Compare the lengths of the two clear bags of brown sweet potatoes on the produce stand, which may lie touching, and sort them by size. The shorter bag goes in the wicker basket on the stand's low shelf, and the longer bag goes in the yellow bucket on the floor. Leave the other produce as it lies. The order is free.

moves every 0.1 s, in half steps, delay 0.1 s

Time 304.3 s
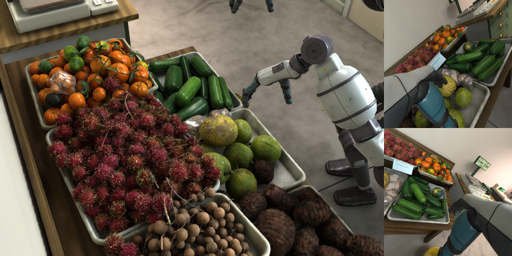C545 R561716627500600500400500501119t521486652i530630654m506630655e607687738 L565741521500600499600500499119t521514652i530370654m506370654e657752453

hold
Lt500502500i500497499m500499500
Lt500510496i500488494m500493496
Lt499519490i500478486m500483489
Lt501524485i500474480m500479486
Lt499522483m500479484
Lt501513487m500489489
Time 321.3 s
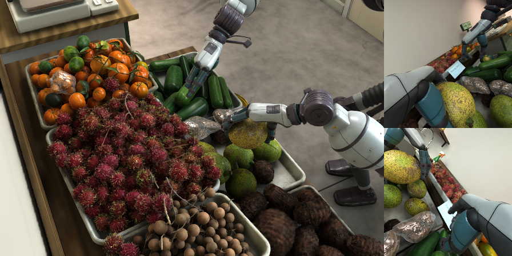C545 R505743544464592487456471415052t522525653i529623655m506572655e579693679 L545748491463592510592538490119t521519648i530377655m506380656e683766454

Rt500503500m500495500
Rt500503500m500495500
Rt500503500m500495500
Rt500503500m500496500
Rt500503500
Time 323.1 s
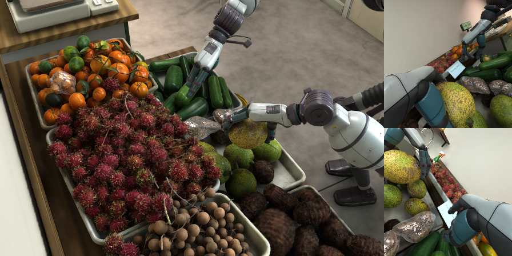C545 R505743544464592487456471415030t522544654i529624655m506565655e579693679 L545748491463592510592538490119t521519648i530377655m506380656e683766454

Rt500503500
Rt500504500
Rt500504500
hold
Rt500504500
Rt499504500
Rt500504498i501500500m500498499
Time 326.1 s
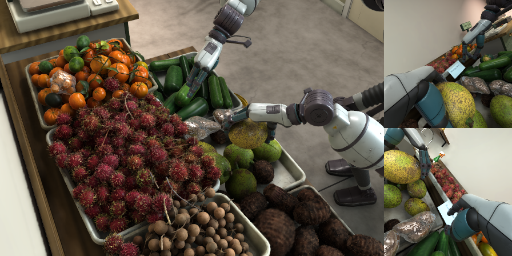C545 R505743544464592487456470415001t524565647i529612658m506560652e579693678 L545748491463592511592538490119t521519648i530377655m506380656e684765454

R510502484494524496500t497427507i501515496m497564504 L514488442
R512502480490530496500t496434504i501522493m500564499 L515490436
R512504478490534498500t501457498i501519494 L515488436
R510504478490536498500t501474494m502518496 L515488438
R510502478490536496500m501506498 L514488444
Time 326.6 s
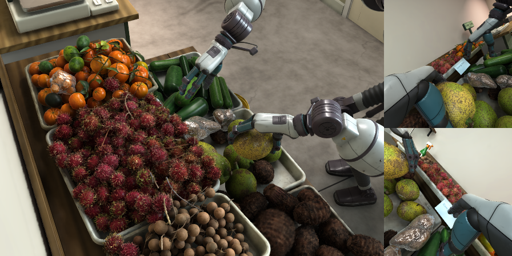C545 R507744540464593489435467432112t521496654i530627654m505630654e578699672 L548746476463592511592539490119t521519648i530377655m506380656e689764453

R512502480490536496500i500507497 L512490454
R512502478492536498500 L508492472
R512502478492534498500 L504494488
R512504478492534496500
R512504480490536496500
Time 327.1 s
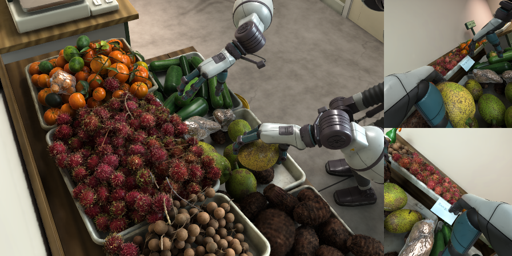C545 R510745534465593492416465460119t522483650i530630653m506633653e577703661 L550746467463592511592538490119t521519648i530377655m506380656e691764452

R510504480490536496500
R512504478492534496500
R512504478492534496500
R512504478492536496500e507496434
R510504480492536496500e509478436
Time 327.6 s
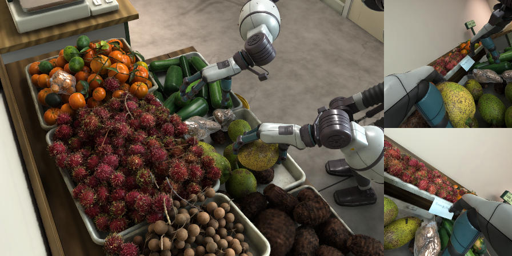C545 R512746529467594494406467493119t522483650i530630653m506633653e578705645 L550746467463592510592538490119t521519648i530377655m506380656e691764452

R510504480492536496500e511478434
R506510482492534496500
R504522484492534496500
R496534490492534496500
R490542492492532498500
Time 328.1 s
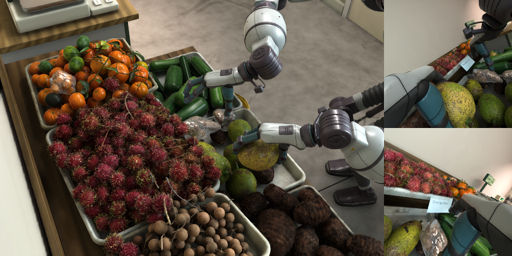C545 R514750524470595496408472526119t522483650i530630653m506633653e582705630 L550746467463592510592538490119t521519648i530377655m506380656e691764452

R488544496494526498500
R490538498494520498500
R494526500496514498500
hold
hold
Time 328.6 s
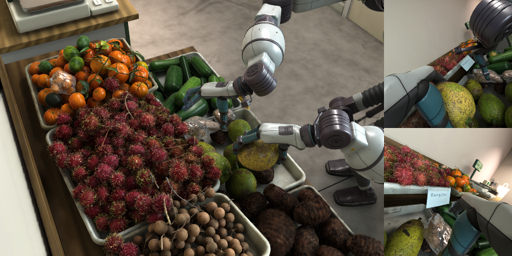C545 R511760523472596497414476545119t522483650i530630653m506633653e584711622 L550746467463592510592538490119t521519648i530377655m506380656e691764452

hold
hold
hold
R492522502
R484542500
R484548500
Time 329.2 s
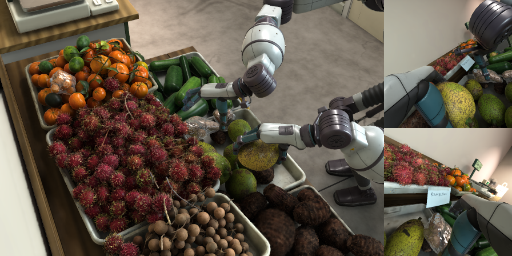C545 R509764523472596497414476545119t522483650i530630653m506633653e585713621 L550746467463592510592538490119t521519648i530377655m506380656e691764452

R488542498
R490534498
R492528500
R492528500
R494526500
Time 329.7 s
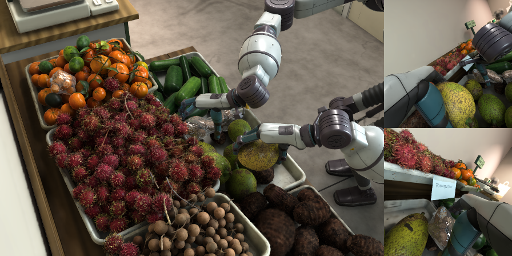C545 R506773523472596498414476545119t522483650i530630653m506633653e586717619 L550746467463592510592538490119t521519648i530377655m506380656e691764452

R496516500e504516498
Ri500506497
Ri500505498m500499501
Rt500502501i500496501m500499501
Rt500505502i500493501m500496502
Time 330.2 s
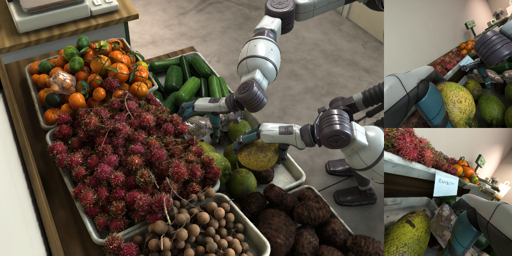C545 R506776522472596498414476545119t522483650i530631653m506633653e587719618 L550746467463592510592538490119t521519648i530377655m506380656e691764452

Ri500493501m500495501
Rt500504502i501504499m500495501
Rm500495501
Rt500502501
Rt500503501i500503499m500495500
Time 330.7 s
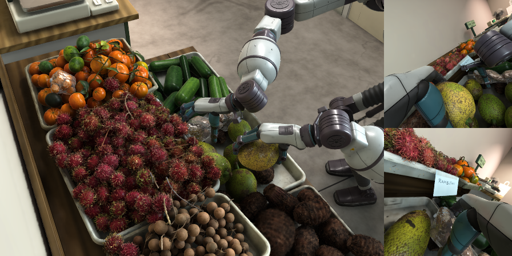C545 R506776523472596498414476545118t522488653i530626655m506628654e586719618 L550746467463592510592538490119t521519648i530377655m506380656e691764452

Rt500505501m500495500
Rt500501500m500495500
Rm500495500
Rm500495500
Rt500498500m500495500
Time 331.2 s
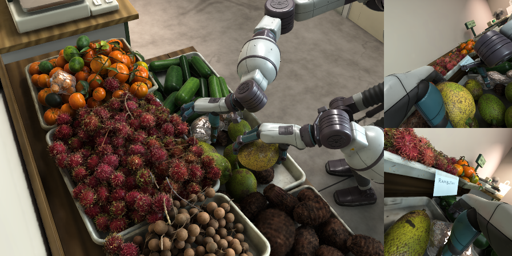C545 R506776523472596497414476545114t522490653i530628654m506621654e586719619 L550746467463592510592538490119t521519648i530377655m506380656e691764452

Rm500495500
Rm500495500
Rm500495500
Rm500495500
Rt499498499m500495500
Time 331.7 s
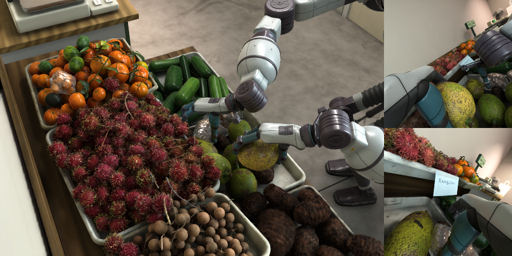C545 R506776522472596497414476545112t522488652i530628654m506613654e586719618 L550746467463592510592538490119t521519648i530377655m506380656e691764452

Rm500495500
Rm500495500
Rt500499500m500495500
Rm500495500
Rm500495500
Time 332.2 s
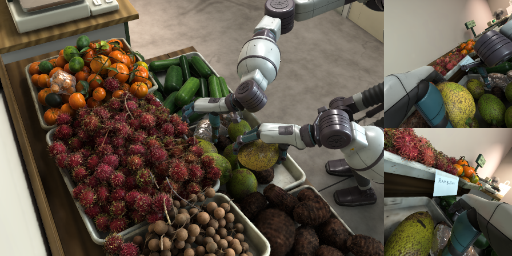C545 R506776523472596497414476545111t521485651i530628654m506605654e586719619 L550746467463592510592538490119t521519648i530377655m506380656e691764452

Rm500495500
Rm500495500
Rm500495500
Rm500495500
Rm499495500
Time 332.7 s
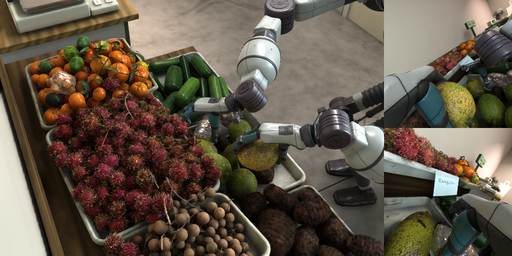C545 R506776523472596497414476545107t521485652i530628654m506598654e586719619 L550746467463592510592538490119t521519648i530377655m506380656e691764452

Rt500499500m499495500
Rm500495500
Rm500495500
Rm500495500
Rm500495500
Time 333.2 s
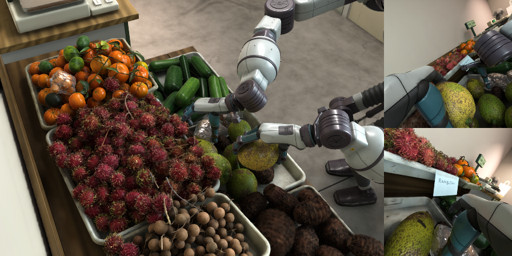C545 R506776523472596497414476545104t521485651i530628654m506591654e586719619 L550746467463592510592538490119t521519648i530377655m506380656e691764452

Rm500495500
Rm500495500
Rm500495500
Rm500495500
Rm500495500
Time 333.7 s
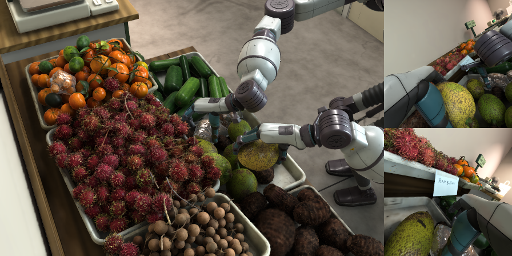C545 R506776523472596497414476545100t522485651i530628654m506583654e586719619 L550746467463592510592538490119t521519648i530377655m506380656e691764452

Rm500495500
Rm500495500
Rm500495500
Rm500495500
Rm500495500
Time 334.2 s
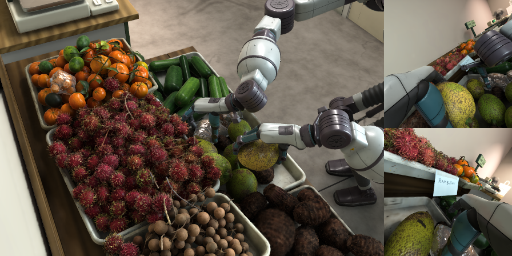C545 R506776523472596497414476545096t522485651i530628654m506575655e586719619 L550746467463592510592538490119t521519648i530377655m506380656e691764452

Rm500495500
Rm500495500
Rm500498500
Rt500507502i500495501m500499499
Rt500517504i500489503m500496497
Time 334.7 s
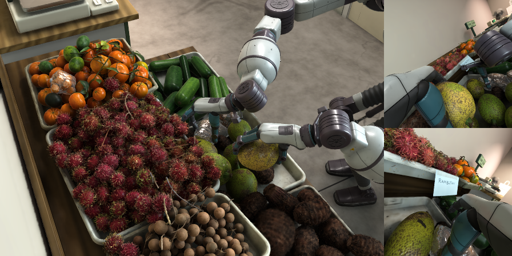C545 R506776523472596497414476545094t522485651i530628654m506570655e586719619 L550746467463592510592538490119t521519648i530377655m506380656e691764452

Rt500527505i499483504m501493496
Rt500525504i499485503m501491496
Rt498524504i500487501m501486495
Ri500492499m501483493
Rt496519503
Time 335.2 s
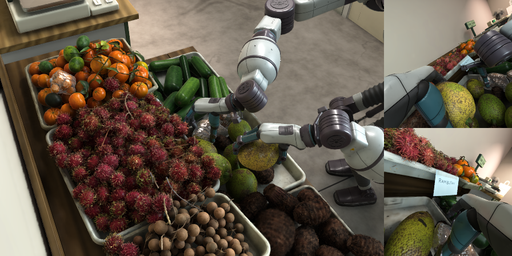C545 R506776522472596497414476545073t524496655i529605658m506573656e587719618 L550746467463592510592538490119t521519648i530377655m506380656e691764452

R500498502m501482492
R502486502t495519502
R504474502
R506466502
R506460504i500499500m502482492
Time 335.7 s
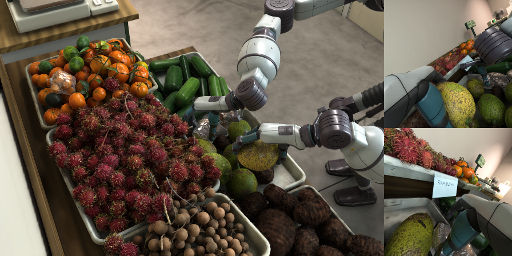C545 R506773523472596497414476545070t523497655i529604657m505572656e586717620 L550746467463592510592538490119t521519648i530377655m506380656e691764452

R510448506
R514438510
R516432514t502514500i500498499m500496498
R514430518i500498499m499501501e490440526
R510432530500498498500t502478497i501515498m499510506e486438536
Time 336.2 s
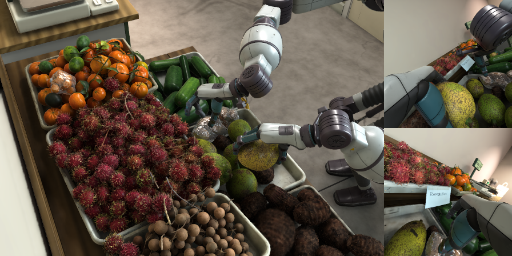C545 R509756526471596497414476545039t521520657i529601656m507556649e583707625 L550746467463592511592538490119t521519648i530377655m506380656e691764452

R504436546502498496500t500477497i501513498
R495452566502496494500t500482497i500506499
R494474550t500495498i500499499m500502501
Rt500501499i500496500
Rt500503500i500496500
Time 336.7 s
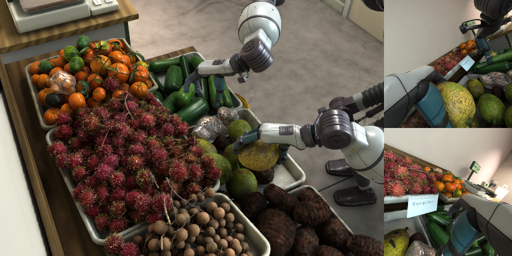C545 R509746537474596497412478543069t522499654i530611655m506564655e580699637 L550745468463592510592538490119t521519648i530377655m506380656e691764452

R500500496t500504500i500496500 L502496498
Rt500505500i500496500
R500500504t500504500i500496500
Rt500505500i500496500
Rt500506500i500496500
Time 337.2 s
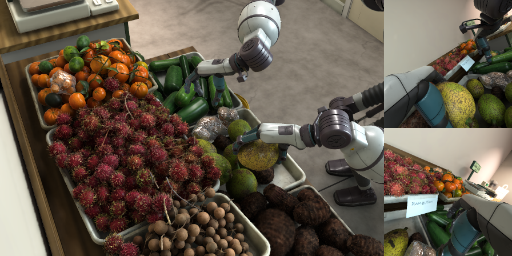C545 R509746536474597497412478543060t522504654i530605655m506564655e580699637 L550746467463592510592538490119t521519648i530377655m506380656e691764452

Ri500496500
Rt499506500i500495500
Rt499507500i500495500
Rt500508500i500495500
Rt500508500i500495500
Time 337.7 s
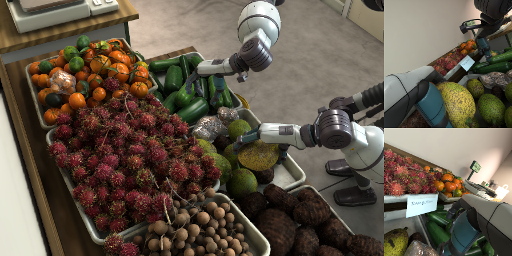C545 R509746536474597497412478543048t521513654i530598655m506564655e580699636 L550746467463592510592538490119t521519648i530377655m506380656e691764452

Rt500508500i500495500
Rt500508500i500494500
Rt500508500i500494500
Rt500508500i500494500
Rt500508500i500494500
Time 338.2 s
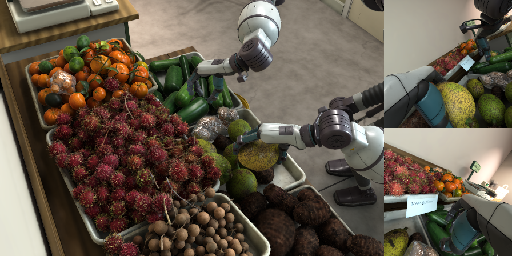C545 R509746536474597497412478543032t522525654i530590655m506564655e580699636 L550746467463592510592538490119t521519648i530377655m506380656e691764452

Rt500507500i500494500
Rt500507500i500494500
Rt500507500i500494500
Rt500507500i500494500
Rt500507500i500494500
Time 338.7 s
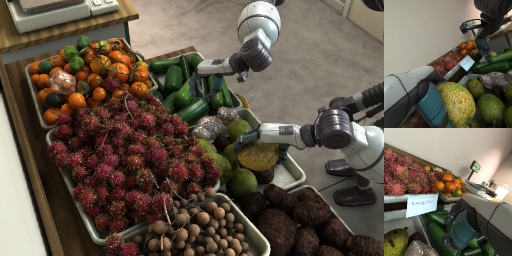C545 R509746536474597497412478543015t522536654i530580655m506564655e580699636 L550746467463592510592538490119t521519648i530377655m506380656e691764452

Rt500507500i500494500
Rt500506500i500494500
Rt500506500i500494500
Rt499506500i500494500
R506500500498504502500t499499500i500500499m500509500
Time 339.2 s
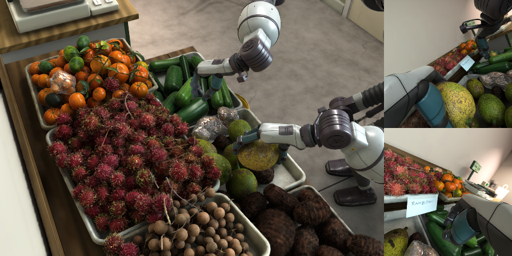C545 R509746536474597497412478543003t522545654i530572655m506564655e580699636 L550746467463592510592538490119t521519648i530377655m506380656e691764452

R516506496496510504500t500494500i500505500m500512500
R526512490492516506500t500489500i500510500m500512500
R532514488490520508500t500488499i500511500m500513500
R534514488490522510500t500488500i500511500m500512500
R534514488492522510500t500488500i500512500m500513500e508498474
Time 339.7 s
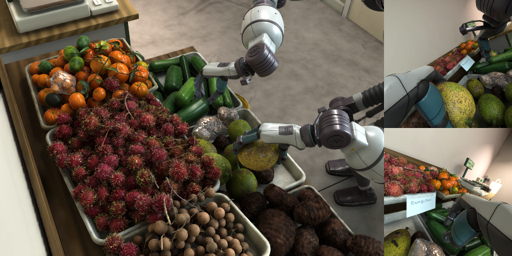C545 R514749534469595495420477555024t521536653i530580655m506580654e581703633 L550746467463592510592538490119t521519648i530377655m506380656e691764452

R534514488492522510500t500488500i500512500m500512500e508488470
R534512490492522508500t500488500i500512500m500511500
R534516488490522508500t500488500i500511500m500511500
R532516488490522508500t500488500i500511500m500511500
R530518488492522508500t500488500i500511500m500512500
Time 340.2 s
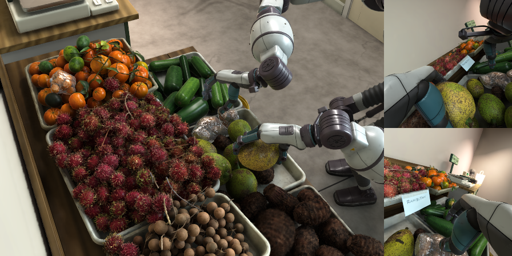C545 R524753531459591494437476574064t521516654i530600655m506600654e583704625 L550746467463592510592538490119t521519648i530377655m506380656e691764452

R524522490492520508500t500488500i500511500m500512500
R516530490492518508500t500488500i500511500m500511500
R506536492494516506500t500489500i500511500m500511500
R494538494494514504500t500489500i500511500m500511500
R488540496496510504500t500490500i500509500m500510500
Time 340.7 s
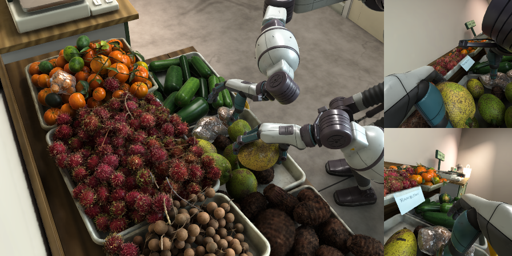C545 R526761529453588495450478584096t521500654i530616655m506616655e586712618 L550746467463592510592538490119t521519648i530377655m506380656e691764452

R484540500496508504500i500506500
R484540500496506504500i500503500
R486530500498506504500
R494516500
hold
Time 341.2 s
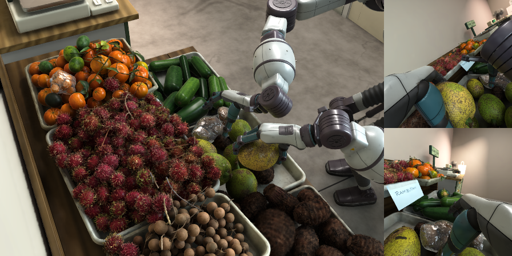C545 R522770528450586496457479588112t521492653i530624655m506624655e588717615 L550746467463592510592538490119t521519648i530377655m506380656e691764452

hold
hold
R490512498
R480528498
R480532498
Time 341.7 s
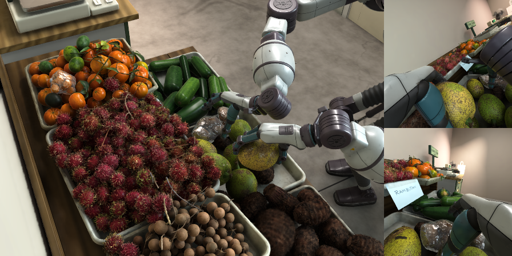C545 R521772528450586496457479588112t521492653i530624655m506624655e588718613 L550746467463592510592538490119t521519648i530377655m506380656e691764452

R484526498
R488520498
R490518500498500500500
R490518500
R488518502
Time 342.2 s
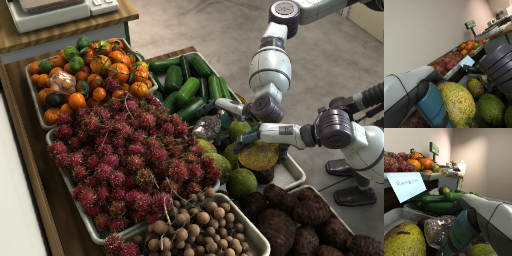C545 R517779527450586496457479588112t521492653i530624655m506624655e590721611 L550746467463592510592538490119t521519648i530377655m506380656e691764452

R490516500
R492514500
hold
hold
R496504502i500502499
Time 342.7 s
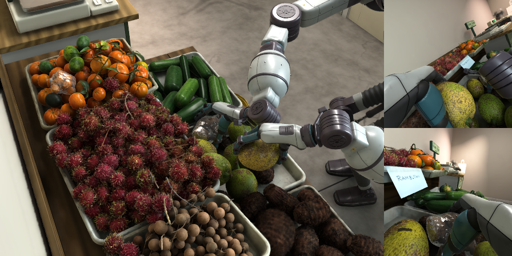C545 R515782527449586496457479588111t521492653i530623655m506624655e591722610 L550746467463592510592538490119t521519648i530377655m506380656e691764452

Rt500502500i500499499m500497500
Rt500504500i500497499m500495500
Ri500496500
Rt500503500i500495500m500495500
Rt500503500i500495500m500495500
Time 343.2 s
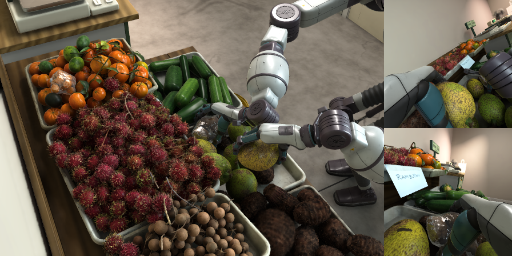C545 R514783527450586496457479588102t521496654i529618655m506619655e591723610 L550746467463592510592538490119t521519648i530377655m506380656e691764452

Rt500504500i500496500m500495500
Ri500495500m500495500
Rt500503500i500495500m500501500
R502498500t500503500i500495500m500501500
Rt500503500i500495500
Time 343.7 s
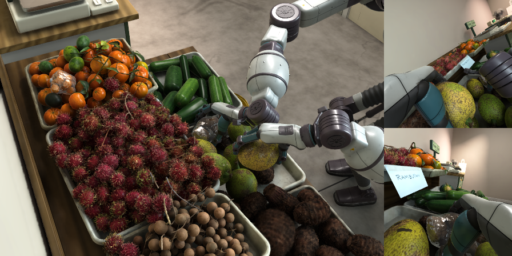C545 R514783527450586496457479588092t521501654i529611655m506617654e591723610 L550746467463592510592538490119t521519648i530377655m506380656e691764452

Rt500503500i501500500
Rt500503500i500501500
hold
Rt500503500i500501500
hold
Rt500503500
hold
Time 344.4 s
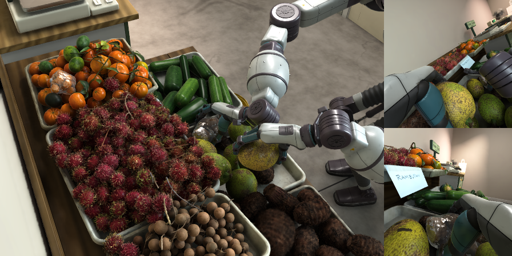C545 R514783527450586496457479588086t521507654i530611655m506617654e591723610 L550746467463592510592538490119t521519648i530377655m506380656e691764452

Rt500503500
hold
Rt500502500
Rt500502500
Rt500498500
Rt500504500i500496500m500498500
Rt501514499i500490500m500494500
Rt501524498i500484500m500491500
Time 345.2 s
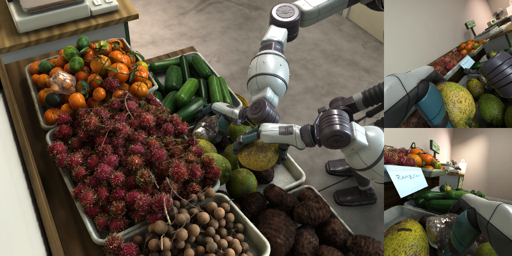C545 R514783527450586496457479588079t522512653i530607655m506616654e591723610 L550746467463592510592538490119t521519648i530377655m506380656e691764452

Rt501524498i500485500m500491500
Rt501525497i499482499m500487499
Ri499481498m500487499
Rt502521497i499479498m500487499
Rt502521497i499478498m500487499
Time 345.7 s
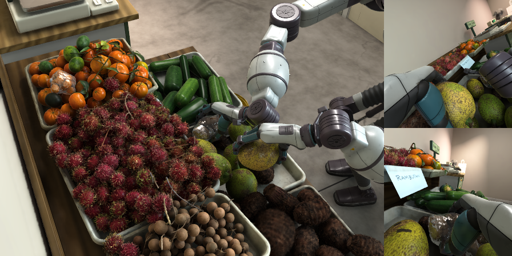C545 R514783528449586496457479588068t521519653i530605655m506611654e591723610 L550746467463592510592538490119t521519648i530377655m506380656e691764452

Rt502522497
hold
hold
hold
hold
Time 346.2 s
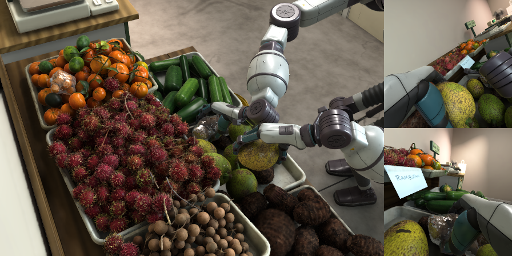C545 R514783528449586496457478588064t521521653i530602655m506610654e591722610 L550746467463592510592538490119t521519648i530377655m506380656e691764452

hold
hold
hold
R502490496496498498500t503520496i500479497m500486498e496504508
R502480496492498496500
